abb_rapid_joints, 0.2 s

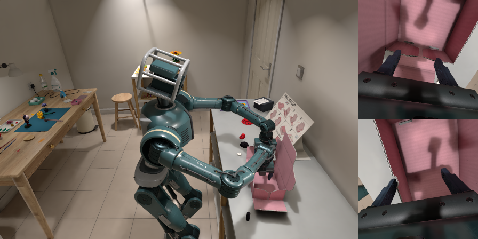R joints 75 21 -86 80 83 -77 -33, 507 -30 54, 0 21 -98, 100 2 1, 96. L joints 82 21 -88 73 82 -86 -37, 546 97 83, 2 0 -100, -100 -1 -2, 74. Torso joints 377. Base. Camera 277 -982 935, -16 86 -49, 99 15 -5
T_ROB_R: MoveAbsJ [75.2,20.8,-85.6,80.3,82.6,-76.5,-32.9], vmax, fine, tool0;
T_ROB_R: g_MoveTo 96.4;
T_ROB_L: MoveAbsJ [81.6,21.1,-87.9,73.3,81.9,-86.3,-37.2], vmax, fine, tool0;
T_ROB_L: g_MoveTo 74.0;
Set_torso [377.2];
Set_base [0.0,0.0,0.0];

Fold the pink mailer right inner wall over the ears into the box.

T_ROB_R: MoveAbsJ [79.5,23.3,-83.4,84.0,86.9,-80.6,-29.7], vmax, fine, tool0;
T_ROB_R: g_MoveTo 100.5;
T_ROB_L: MoveAbsJ [80.9,20.4,-88.2,71.6,82.2,-86.3,-38.3], vmax, fine, tool0;
T_ROB_L: g_MoveTo 73.8;
Set_base [-0.1,-0.1,0.0];
